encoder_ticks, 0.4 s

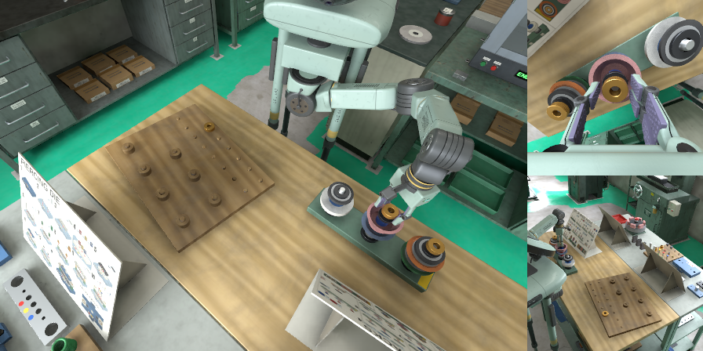R joints -89 112 71 83 69 110 44, 602 349 188, 0 0 -100, -72 -69 0, 49. Torso joints 582. Base. Camera 1059 138 835, -54 -17 -82, -37 93 5
1039,3326,2857,2994,2829,3299,2548,49,582,0,0,2048

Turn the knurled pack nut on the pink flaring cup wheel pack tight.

1038,3328,2859,2995,2827,3297,2006,49,582,0,0,2048
